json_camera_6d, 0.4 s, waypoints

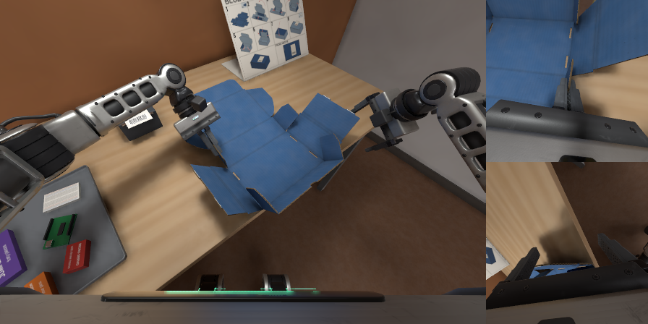R 350 -95 548, -14 21 97, 32 93 -16, 110. L -75 -33 530, 48 78 40, -80 57 -16, 3. Base. Head 0 55. Camera 478, 0 -57 -82
{"right": {"position": [0.350, -0.095, 0.548], "rotation": [0.937, -0.287, 0.200, 0.320, 0.934, -0.157], "gripper": 0.110}, "left": {"position": [-0.075, -0.033, 0.530], "rotation": [0.351, 0.244, -0.904, -0.803, 0.575, -0.157], "gripper": 0.003}, "base": [0.000, 0.000, 0.000], "head": [0.001, 0.959]}

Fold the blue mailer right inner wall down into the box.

{"right": {"position": [0.348, -0.093, 0.547], "rotation": [0.937, -0.287, 0.201, 0.320, 0.934, -0.157], "gripper": 0.110}, "left": {"position": [-0.041, -0.018, 0.514], "rotation": [0.658, 0.535, -0.529, -0.752, 0.506, -0.423], "gripper": 0.000}, "base": [0.000, 0.000, 0.000], "head": [0.001, 0.957]}
